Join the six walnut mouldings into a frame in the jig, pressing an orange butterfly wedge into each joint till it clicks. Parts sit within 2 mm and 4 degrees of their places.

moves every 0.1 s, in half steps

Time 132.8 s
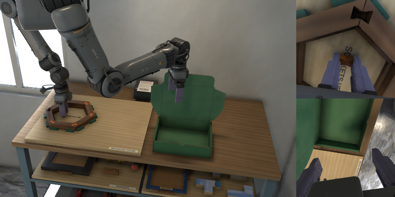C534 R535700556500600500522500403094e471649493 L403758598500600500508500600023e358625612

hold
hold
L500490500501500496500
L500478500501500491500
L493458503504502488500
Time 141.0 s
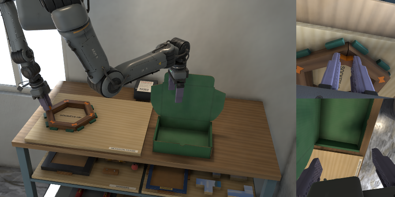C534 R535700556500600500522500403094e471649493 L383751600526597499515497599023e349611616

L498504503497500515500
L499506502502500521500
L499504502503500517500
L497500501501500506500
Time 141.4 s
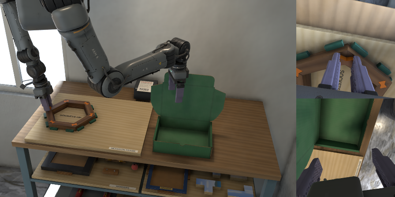C534 R536700556500600500522500403094e471649493 L383752601514599498515500599023e351612618

L497500501
hold
L497500501501500503500
L498502499500500510500
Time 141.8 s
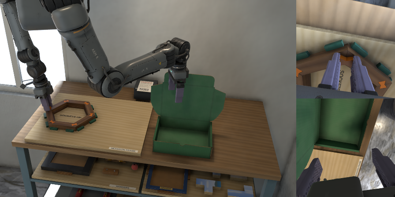C534 R536700556500600500522500403094e471649493 L383752601514599498515500599023e351612618

L500504500503500517500
L501506498505500518500
L501506498501500516510e511514505
L501504498500500510507
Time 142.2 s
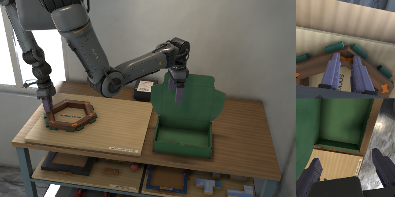C534 R535700556500600500522500403094e471649493 L383753601501600499515500599023e352615618

hold
hold
L502498501
L502490501
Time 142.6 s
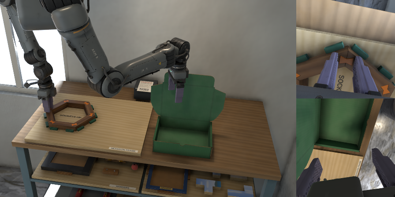C534 R535700556500600500522500403094e471649493 L383753601500600500515500599030e353615618

L500482500
L500486500
hold
hold
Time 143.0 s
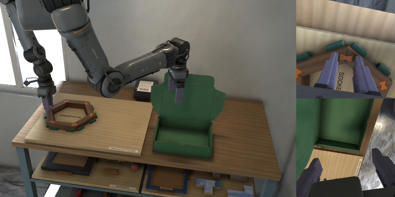C534 R535700556500600500522500403094e471649493 L383751601500600500515500599030e352613619

L500500500500500500470
hold
hold
hold
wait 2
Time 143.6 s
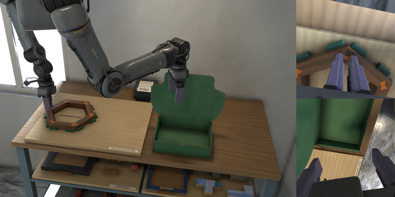C534 R535700556500600500522500403094e471649493 L383751601500600500515500599013e352613619

hold
hold
L500502500
L500510500
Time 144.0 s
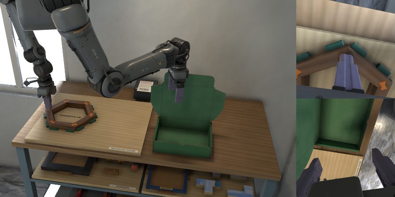C534 R535700556500600500522500403094e471649493 L383751601500600500515500599000e352613619

L500518500
L500520500
L498520499
L498520499
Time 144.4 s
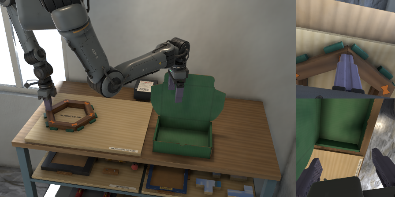C534 R535700556500600500522500403094e471649493 L383754601500600500515500599000e353615618

L498524499
L498526499
L498528499
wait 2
L498526499
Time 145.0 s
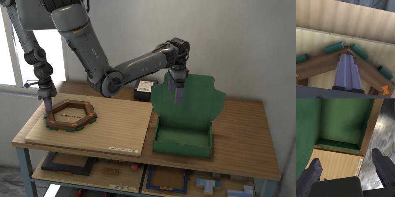C534 R535701556500600500522500403094e471649493 L383754601500600500515500599000e353616618

L498520499500500500540
L500502500500500500540
L501478498500500500540
L504444501500500500540
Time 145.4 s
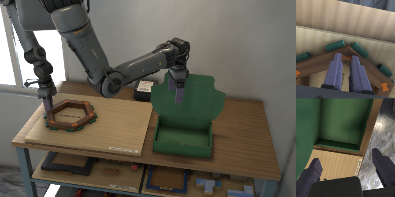C534 R535700556500600500522500403094e471649493 L384751600500600500515500599025e352614619

L506420502500500500540e486438544
L511416498501500498540e509442575
L515422496501500498540e535452597
L512436496500500500533e542464587
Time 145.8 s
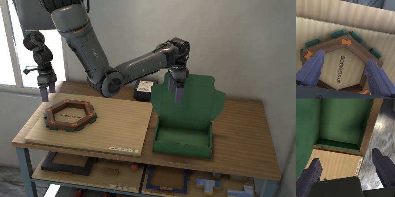C534 R535700556500600500522500402094e471649493 L386733600500600500515500599083e354602634

L508454498e535476561
L505474496e525488537
L504490498e516498519
hold
